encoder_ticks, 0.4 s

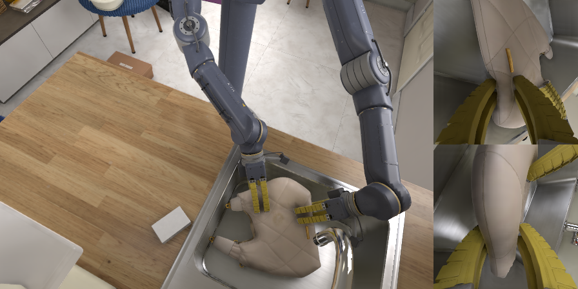R joints 67 -22 -92 31 -141 41 -53, 753 310 853, 57 41 -71, 70 22 68, 45. L joints 63 35 -49 27 -116 99 -8, 737 442 854, 13 -56 -81, 61 -60 52, 29. Camera 1042 239 1656, -48 -14 -87, -33 94 3
2811,1798,1001,2401,439,2510,1443,45,2760,2446,1490,2360,729,3177,1952,29

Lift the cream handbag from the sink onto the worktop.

2811,1799,1000,2404,438,2511,1445,31,2759,2447,1490,2362,730,3178,1950,21
